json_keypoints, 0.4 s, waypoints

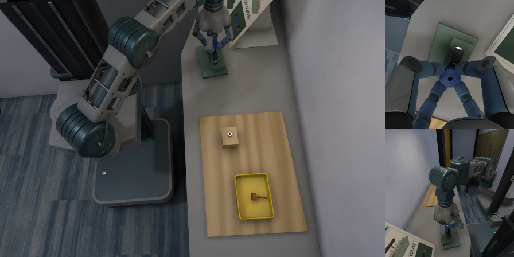R -163 484 102, 0 0 -100, 31 95 0, 31, tips 0 -25 156, 26 0 156, 0 25 157, -24 0 157. Base. Camera 484 413 810, -41 -3 -91, 6 100 -6
{"arm": {"points": [-163.4, 483.6, 221.5, -170.7, 459.4, 101.4, -155.0, 508.2, 101.6], "thumb": [0.0, -24.9, 155.9], "index": [25.9, 0.0, 156.5], "middle": [0.0, 25.3, 156.6], "ring": [-24.0, 0.0, 156.8]}, "base": [0.0, 0.0, 0.000]}

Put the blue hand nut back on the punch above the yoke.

{"arm": {"points": [-165.1, 483.5, 221.0, -181.2, 475.8, 101.0, -147.7, 490.2, 101.1], "thumb": [0.0, -15.2, 152.3], "index": [9.2, -1.0, 148.6], "middle": [0.0, 9.6, 149.7], "ring": [-7.1, -1.0, 149.7]}, "base": [-0.1, 0.0, 0.000]}
